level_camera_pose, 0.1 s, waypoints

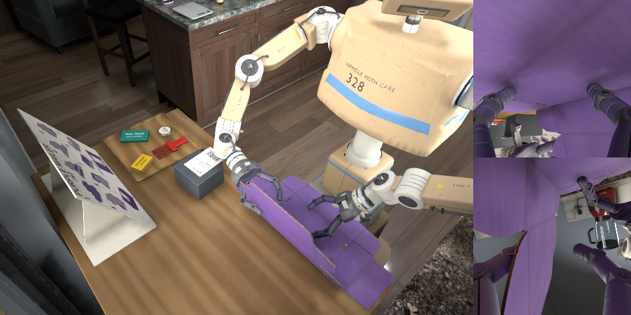R 92 735 556, 54 17 -83, 83 -30 48, 51, tips 0 -34 146, 0 33 147. L 228 813 552, -68 73 7, -11 0 -99, 84, tips 0 49 147, 0 -51 147. Base. Camera 830, 0 71 71, 100 -1 0
R523684389554517417583470548051t500500500i500500500 L557703388432573507489500401084t500500500i500500500 B500500500

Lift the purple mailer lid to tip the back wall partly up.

R530684395555520419584491554035t500505499 L557706388434575507489500401090t500502500i500496500
